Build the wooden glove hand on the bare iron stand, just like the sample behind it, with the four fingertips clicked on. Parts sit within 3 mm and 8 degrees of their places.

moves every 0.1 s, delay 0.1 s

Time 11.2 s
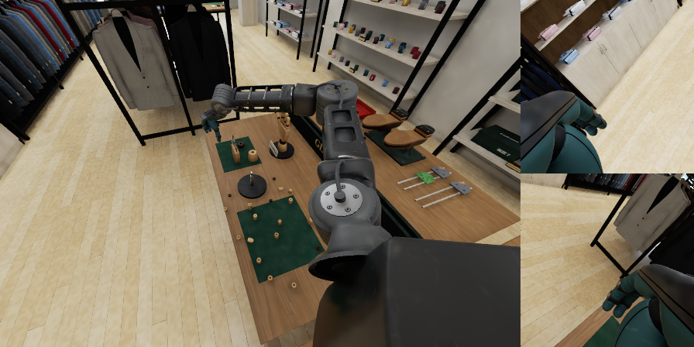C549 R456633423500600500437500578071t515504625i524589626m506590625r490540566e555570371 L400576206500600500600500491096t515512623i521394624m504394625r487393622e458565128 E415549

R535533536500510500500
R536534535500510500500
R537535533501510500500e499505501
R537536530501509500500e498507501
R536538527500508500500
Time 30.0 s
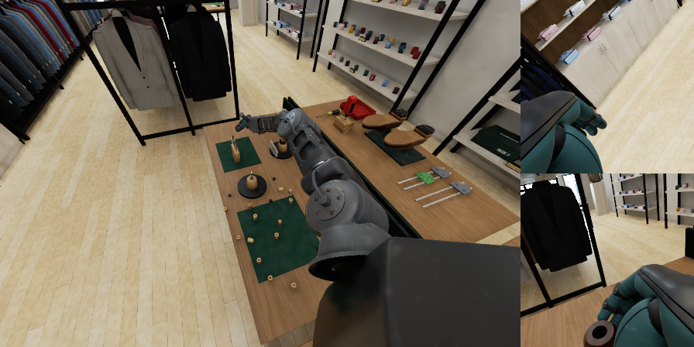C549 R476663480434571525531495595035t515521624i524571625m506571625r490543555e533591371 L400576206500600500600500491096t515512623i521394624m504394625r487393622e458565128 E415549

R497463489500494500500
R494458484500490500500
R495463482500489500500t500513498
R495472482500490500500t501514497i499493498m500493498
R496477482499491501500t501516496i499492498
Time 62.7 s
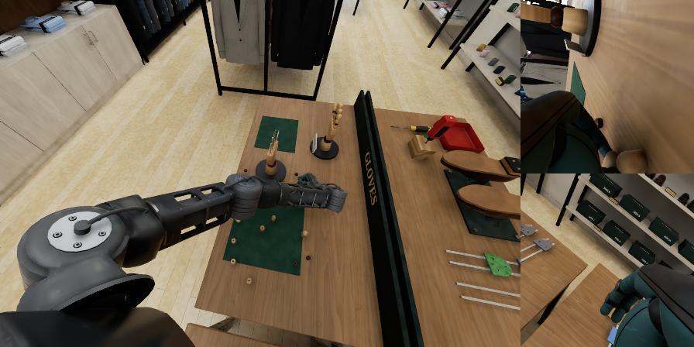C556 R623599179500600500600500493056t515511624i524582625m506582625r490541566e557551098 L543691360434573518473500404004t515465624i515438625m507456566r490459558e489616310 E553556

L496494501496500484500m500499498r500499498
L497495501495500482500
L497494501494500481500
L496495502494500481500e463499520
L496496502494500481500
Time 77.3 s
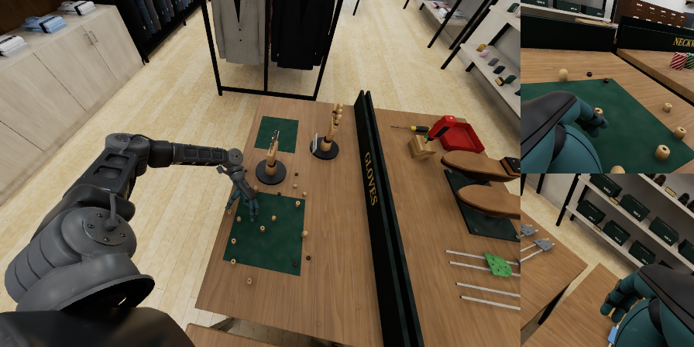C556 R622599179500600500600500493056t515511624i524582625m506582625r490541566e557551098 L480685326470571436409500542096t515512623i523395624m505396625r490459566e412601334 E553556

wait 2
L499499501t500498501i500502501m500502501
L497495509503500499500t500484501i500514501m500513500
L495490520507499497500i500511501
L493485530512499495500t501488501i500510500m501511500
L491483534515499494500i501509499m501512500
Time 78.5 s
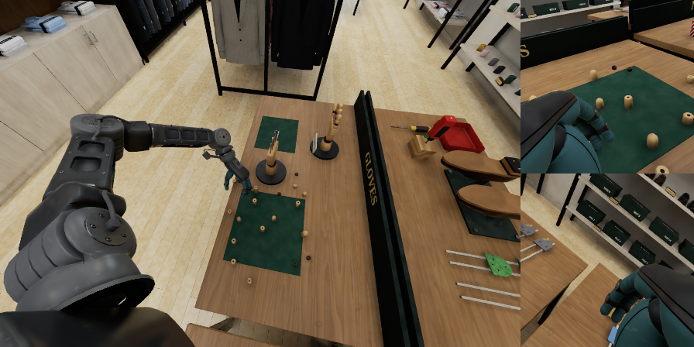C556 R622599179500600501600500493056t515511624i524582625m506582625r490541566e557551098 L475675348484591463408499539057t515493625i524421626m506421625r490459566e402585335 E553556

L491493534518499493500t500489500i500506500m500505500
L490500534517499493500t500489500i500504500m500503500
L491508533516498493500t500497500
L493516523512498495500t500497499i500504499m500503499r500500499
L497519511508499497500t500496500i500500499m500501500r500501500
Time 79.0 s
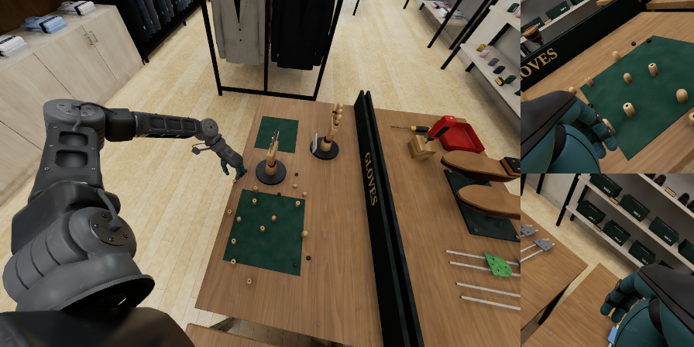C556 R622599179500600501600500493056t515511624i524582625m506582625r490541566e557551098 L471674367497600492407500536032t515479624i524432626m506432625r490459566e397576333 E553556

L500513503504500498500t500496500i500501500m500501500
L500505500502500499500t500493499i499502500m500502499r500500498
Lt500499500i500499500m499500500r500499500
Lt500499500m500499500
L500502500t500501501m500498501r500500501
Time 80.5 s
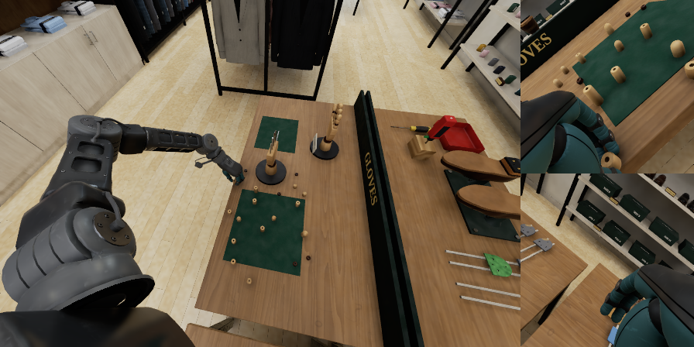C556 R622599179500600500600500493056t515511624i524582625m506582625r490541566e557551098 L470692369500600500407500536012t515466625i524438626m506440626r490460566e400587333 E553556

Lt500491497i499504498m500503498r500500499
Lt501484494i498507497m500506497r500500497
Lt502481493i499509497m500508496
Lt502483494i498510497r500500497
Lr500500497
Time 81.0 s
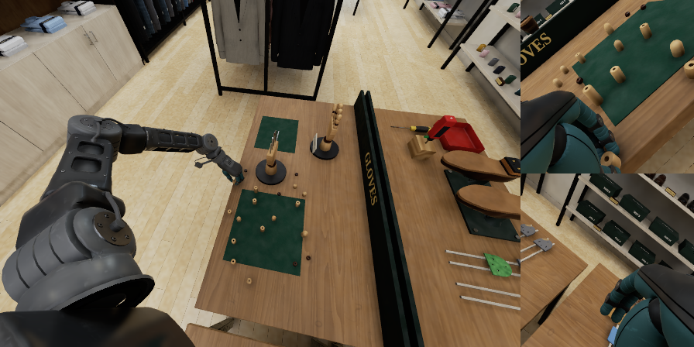C556 R622599179500600500600500493056t515511624i524582625m506582625r490541566e557551098 L470692369500600500407500536009t515464624i524439626m507441625r490460563e400587333 E553556

Li498510497
L500499500m499507497r500499497
L500490500
L501479500r500499497
L506465502
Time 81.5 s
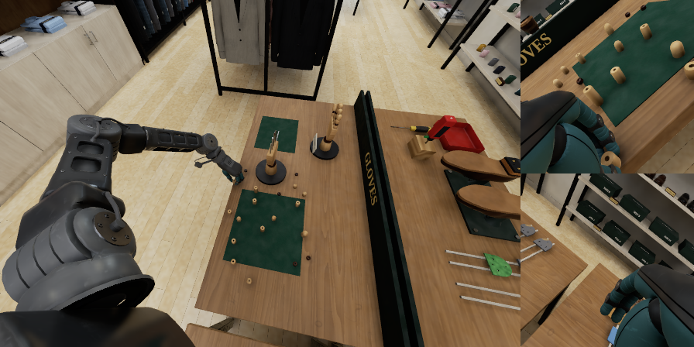C556 R622599179500600500600500493056t515511624i524582625m506582625r490541566e557551098 L470691368500600500407500536008t516464624i524439626m506441625r490459559e400586333 E553556

L512455503500499499500
L519449504t500484494r500499498
L523448505500499499500
L526449505500499499500
L528450506499499498500
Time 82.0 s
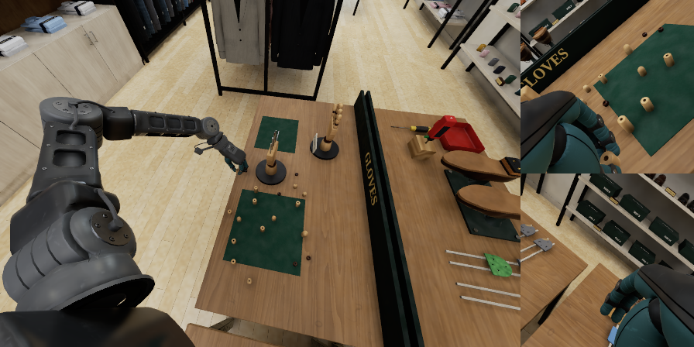C556 R622599179500600500600500493056t515511624i524582625m506582625r490541566e557551098 L477669370501600500406501535008t516463624i524440625m506441625r490458556e397574333 E553556

L531452506499499498500
L532452506
L533453506500499499500
L534454507500499499500
L535456507500499498500e519516509
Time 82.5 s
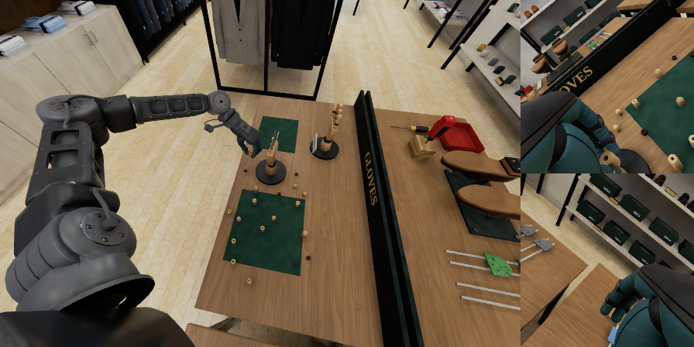C556 R622599179500600500600500493056t515511624i524582625m506582625r490541566e557551098 L493644373503600500406503533008t516463624i524440625m506441625r490457556e399575335 E553556

L535459507
L532467506500499499500
L528478505
L518492503
L508504501t499485495r500499500
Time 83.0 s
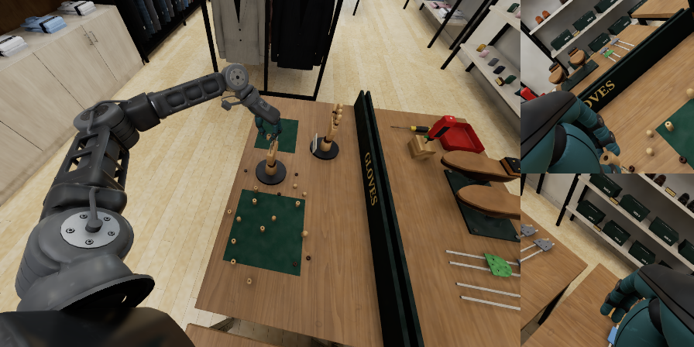C556 R622599179500600500600500493056t515511624i524582625m506582625r490541566e557551098 L509626376505600500405505531007t516463624i524440625m506441625r490457556e411583339 E553556

L500511501
L499510500
L500506500
hold
hold
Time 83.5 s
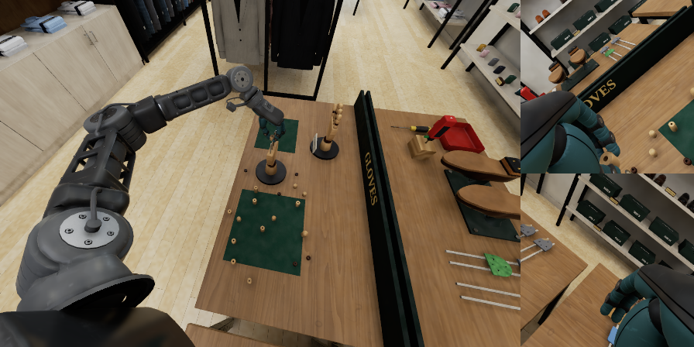C556 R622599179500600500600500493056t515511624i524582625m506582625r490541566e557551098 L511629377505600500405505531008t515463624i524441625m506441625r490457556e413585339 E553556

hold
L499503499
L498506498499501501500
L497510498499501502500
L499511499
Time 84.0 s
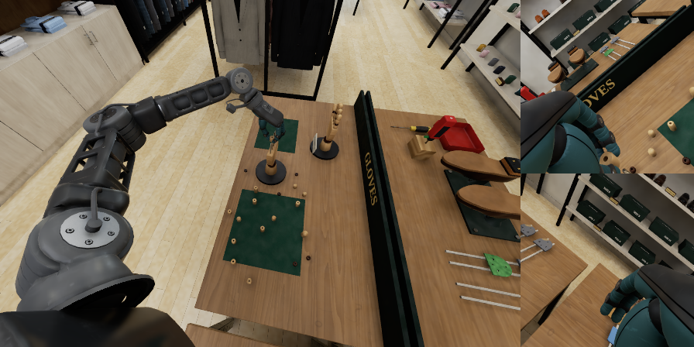C556 R622599179500600500600500493056t515511624i524582625m506582625r490541566e557551098 L511630376505600500405505532008t515463624i524441625m506441625r490457556e412585339 E553556

L500511499
L500510499
hold
L500503500
hold
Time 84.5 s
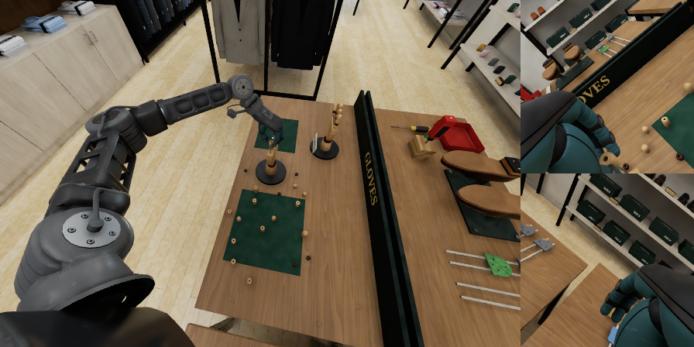C556 R622599179500600500600500493056t515511624i524582625m506582625r490541566e557551098 L510635376503600499405504532008t515463624i524441625m506441625r490457556e412587339 E553556

hold
hold
hold
L500510500499500500500
L500519500t501489496i499506498m500506498
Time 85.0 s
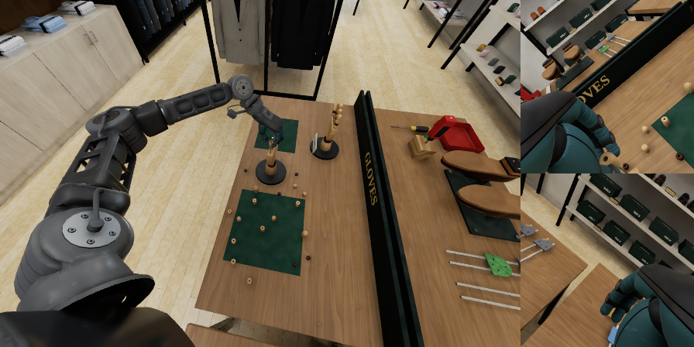C556 R622599179500600500600500493056t515511624i524582625m506582625r490541566e557551098 L511635376503600499405504532008t515463624i524441625m506441625r490457556e413587339 E553556

L500522500499500500500t500496499i500502499m500502499
L500517500t500501500i500499500m500499500
L499510500t500503500i500496500m500497500
Lt500505500i500495500m500495500
Lt500510500i500491500m500491500r500502504
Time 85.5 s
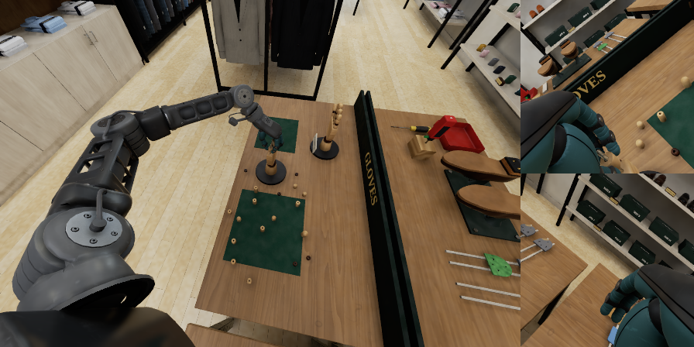C556 R622599179500600500600500493056t515511624i524582625m506582625r490541566e557551098 L510643376504600498405504532012t515465625i525438625m506439625r490456556e413590339 E553556

Li499494500m500495500r500503508
Lt500505500i499497500m501498500r500502506
Li499501500r501503508
Li500501500r500501507
Lr500500507
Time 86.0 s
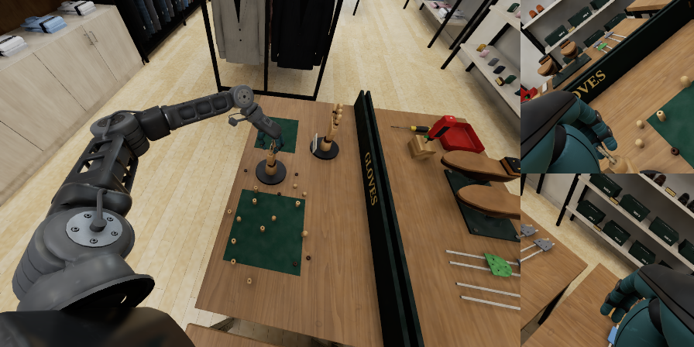C556 R622599179500600500600500493056t515511624i524582625m506582625r490541566e557551098 L510643376503600498405504532028t514474624i524432625m506432625r490460563e413589339 E553556

L501492500
L500480500t501497500i500502500m500502500r500499499
L496466502500501500500t501496499r500500497
L490458504t501490498i499504499m500504499r500500497
L479474509t500499500i500501500m500501500r500500498
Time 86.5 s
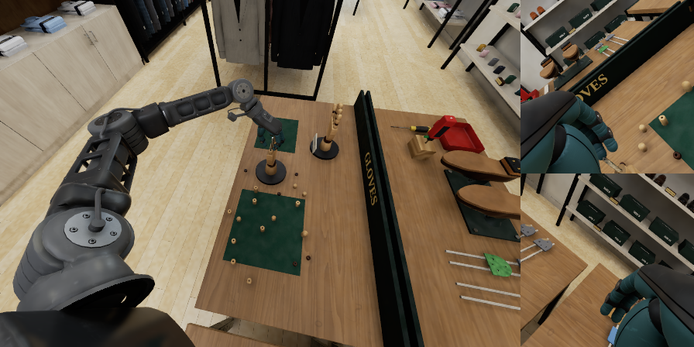C556 R622599179500600500600500493056t515511624i524582625m506582625r490541566e557551098 L510636376504600498406504533024t515472624i524433625m507434625r490460568e413587339 E553556

L467502513t500497499i500502499m500502499r500500498
L462530514500501501500t499504501i500500501m500499500r500500499
L466544513t500503501
L472550510501501501500m500499501e493499497
L476553509
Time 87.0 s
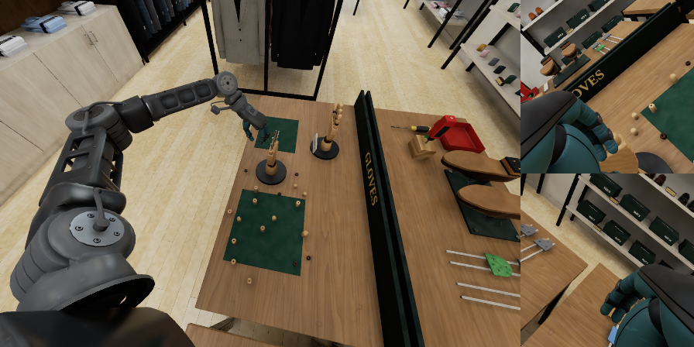C556 R622599179500600501600500493056t515511624i524582625m506582625r490541566e557551098 L495639382503600498406503534020t515470624i523435626m507435625r490460566e406582337 E553556

L479553509501501501500
L482556507
L486554505
L489551504501500501500
L493542503
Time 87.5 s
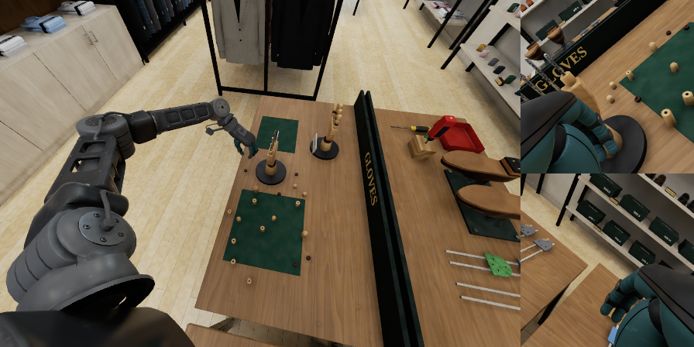C556 R622599179500600500600500493056t515511624i524582625m506582625r490541566e557551098 L485666386502600499406502535022t515472625i523435626m507435626r490460566e407589336 E553556

L497532502
L499518501
hold
L500501500
hold
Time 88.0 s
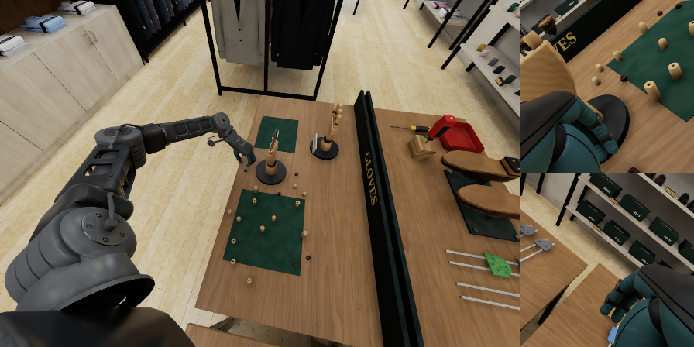C556 R622599179500600500600500493056t515511624i524582625m506582625r490541566e557551098 L483680387501600500406501535022t515472625i523435626m507435626r490460566e411597335 E553556

L500500499500501500500
L500507499
L499516498
L499524496
L499525496
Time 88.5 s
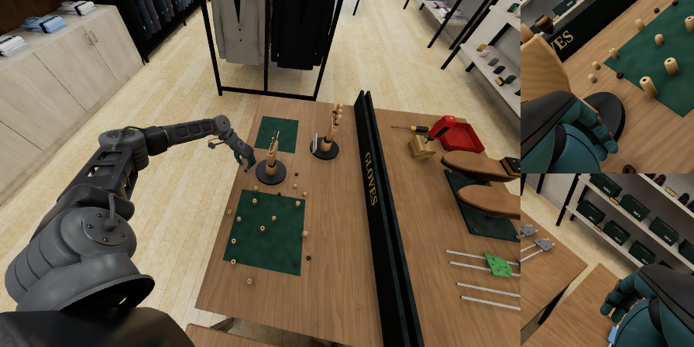C556 R622599179500600500600500493056t515511624i524582625m506582625r490541566e557551098 L483684386501600500407501536022t515472625i523435626m507435626r490460566e412598335 E553556

L500521497e508509499
L500515499e507506500
L500508501
hold
L500503499
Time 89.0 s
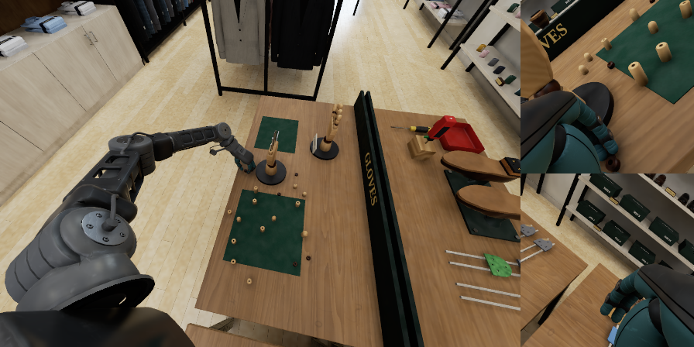C556 R622599179500600501600500493056t515511624i524582625m506582625r490541566e557551098 L482692385501600500407501536021t516471624i523435626m507435626r490460566e415603334 E553556

Lt498501500
Lt498498500i500504500m500503500
L500502498t498495500i500507500m500506500
L500501498t499495500
Lt499495500i500507500m500506500
Lt499494500i500507500m500506500
L501501499t500496500i500507500m500506500
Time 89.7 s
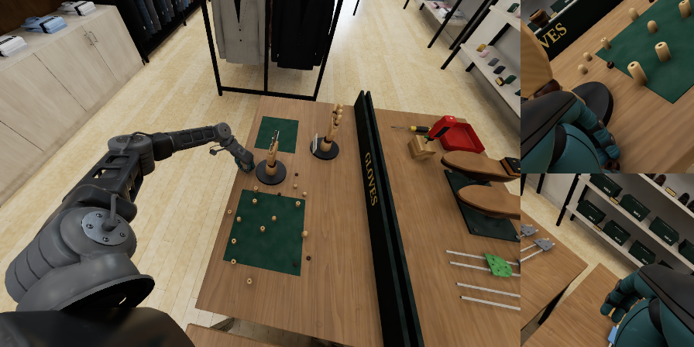C556 R622600179500600500600500493056t515511624i524582625m506582625r490541566e557551098 L482692385501600500407501536012t515468625i523442626m507441626r490460566e415603334 E553556

Lt500494498i500503498m500502498
Lt500489496i499504497m499504497r500500498
Lt501483494i498506497m499505496r500500497
Lm499507497
Lt500489497i500502500r500500497
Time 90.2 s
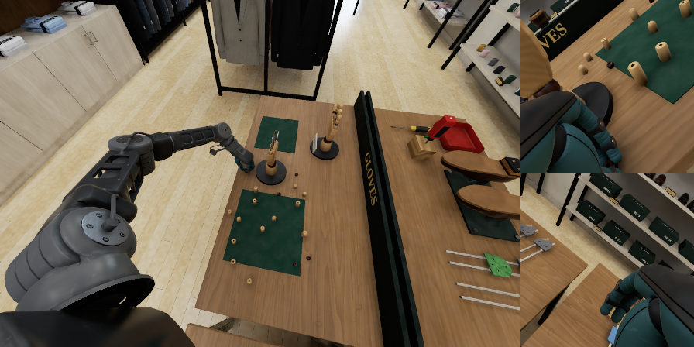C556 R622599179500600500600500493056t515511624i524582625m506582625r490541566e557551098 L482692385501600500407501536006t516465624i523448625m506442626r490460564e415603334 E553556

Lt499493498r500500497
Lt498493498
Lt498493498m500508497r500500498
Lt499497499m500503499r500499500
Lt500501500i500499500m500499500r500500501
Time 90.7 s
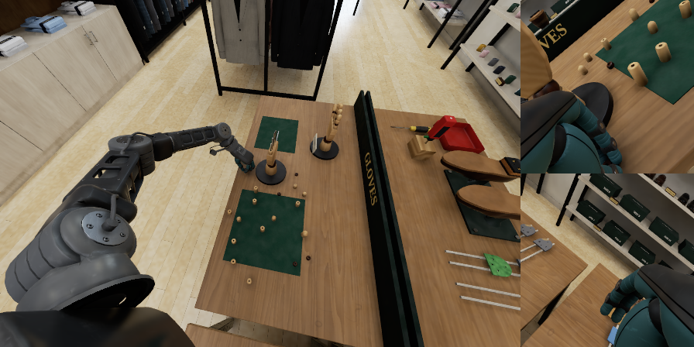C556 R622599179500600500600500493056t515511624i524582625m506582625r490541566e557551098 L482692385501600500407501536004t517464624i523449625m506442626r490460560e415603334 E553556

Lt500502500i500497500m500497500
Lt500504500i500495500m500495500
Lt499508500i500487500m500493500r500500502
Lt498509500m500493499r500500504
Lt498509500m500497499
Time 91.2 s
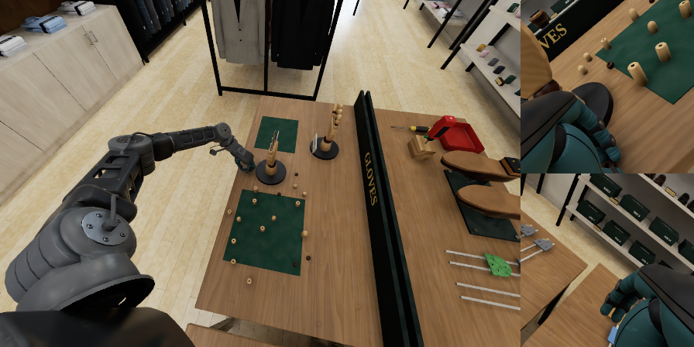C556 R622599179500600500600500493056t515511624i524582625m506582625r490541566e557551098 L482692385501600500407501536013t517468624i523443625m506437626r490460561e415603334 E553556

Lm501500500r500500503
Lt498504500m500502500
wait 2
Lt499501501
Lt499500501
hold
Lt499499500
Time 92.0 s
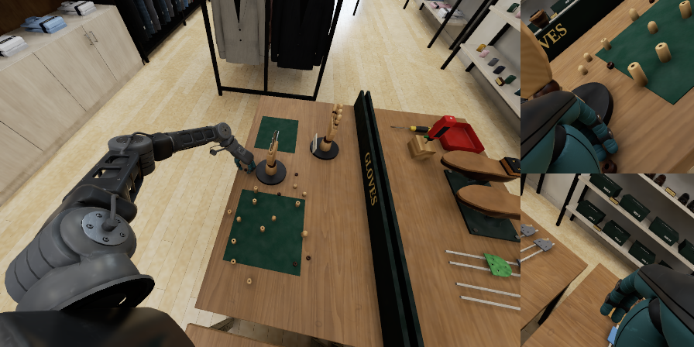C556 R622599179500600500600500493056t515511624i524582625m506582625r490541566e557551098 L482692385501600500407501536026t515476624i524435625m506435625r490460566e415603334 E553556

L500494500
L500485500t499499500
L500475501t501497500
L500471502t501496500
L500476503t501497500
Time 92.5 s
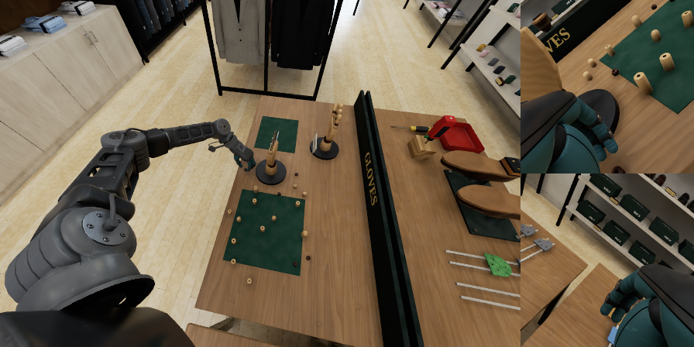C556 R622599179500600500600500493056t515511624i524582625m506582625r490541566e557551098 L482685385501600500407501536024t514474624i524435625m506435625r490460566e412600335 E553556

L501487503
L501496502
L501499501
hold
hold
L500510500
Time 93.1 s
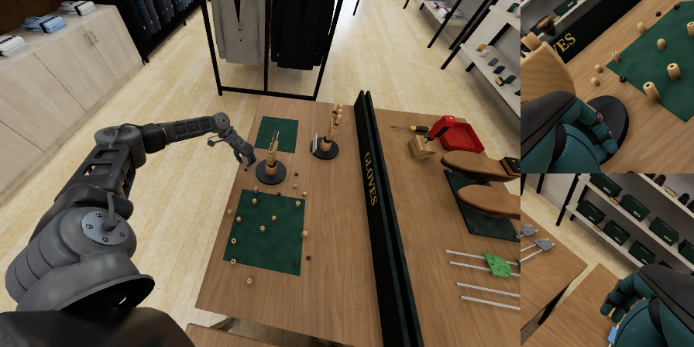C556 R622599179500600500600500493056t515511624i524582625m506582625r490541566e557551098 L483680386501600500407501536022t515472624i524435625m506435625r490460566e410596335 E553556

L500521500
L500527499
L500525499
L499519500
L500513501
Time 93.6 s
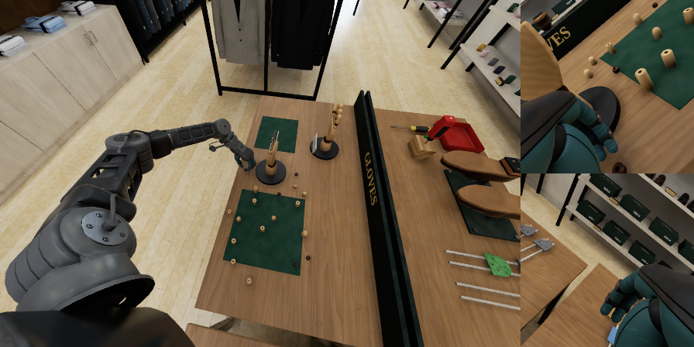C556 R622599179500600500600500493056t515511624i524582625m506582625r490541566e557551098 L483689386501600499407501536022t515472624i524435625m506435625r490460566e414602335 E553556

L500507501
hold
hold
hold
L500502498t498496500i500503500m500504500
hold
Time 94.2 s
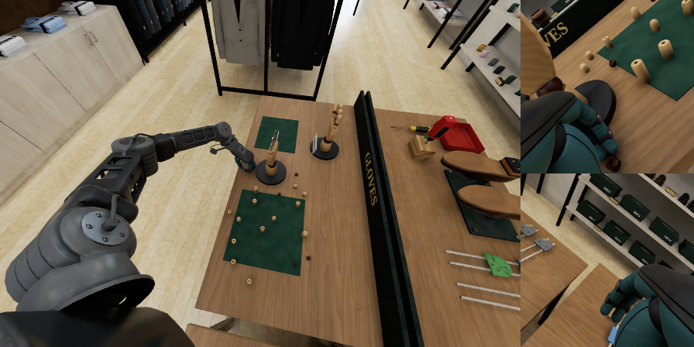C556 R622600179500600501600500493056t515511624i524582625m506582625r490541566e557551098 L483692387501600500407501536021t516471624i523435625m506435625r490460566e416604334 E553556

Lt499495500i500503500m500504500
Lt499494499i500504500m500505500
hold
L501502498t499494499i500504500m500505500
Lt500498500i500504500m500505500
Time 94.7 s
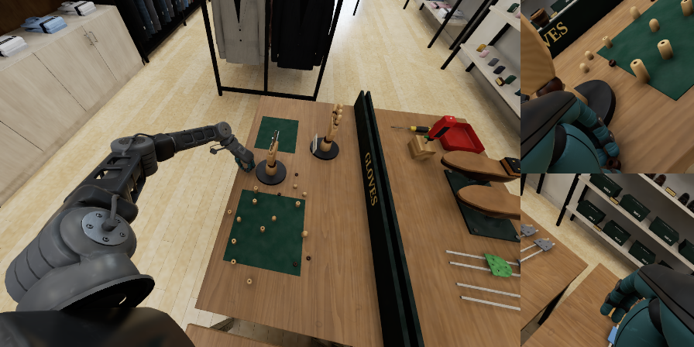C556 R622599179500600500600500493056t515511624i524582625m506582625r490541566e557551098 L483692387501600500407501536012t515467624i524440625m506442625r490460566e416604334 E553556

Lt500499500i500499500m501500500
Lt501494498i499501499m500501499
Lt501488496i499504498m500503497r500500497
Lt501485495i499507498m499506497
Lt501487496r500500497
